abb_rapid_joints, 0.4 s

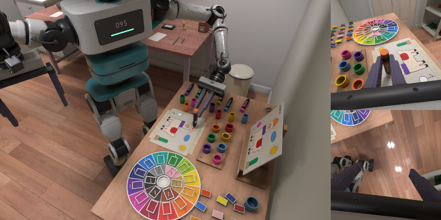R joints -2 114 22 115 -60 96 -149, 336 -381 337, 0 0 -100, 0 -100 0, 128. L joints 55 69 -85 103 -38 32 -88, 450 156 93, 26 -83 -50, -96 -29 -1, 19. Torso joints 377. Base. Camera 912 -332 759, -59 41 -70, 59 81 -2
T_ROB_R: MoveAbsJ [-1.9,114.2,21.5,114.7,-59.9,96.0,-148.6], vmax, fine, tool0;
T_ROB_R: g_MoveTo 128.0;
T_ROB_L: MoveAbsJ [55.5,68.8,-85.4,103.2,-38.3,31.6,-87.9], vmax, fine, tool0;
T_ROB_L: g_MoveTo 19.3;
Set_torso [376.5];
Set_base [0.0,0.0,0.0];

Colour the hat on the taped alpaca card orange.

T_ROB_R: MoveAbsJ [-2.0,114.3,21.6,114.6,-59.8,95.9,-148.7], vmax, fine, tool0;
T_ROB_L: MoveAbsJ [55.4,69.5,-86.1,105.2,-39.7,30.3,-86.6], vmax, fine, tool0;
T_ROB_L: g_MoveTo 0.3;
Set_base [-0.3,0.0,0.0];
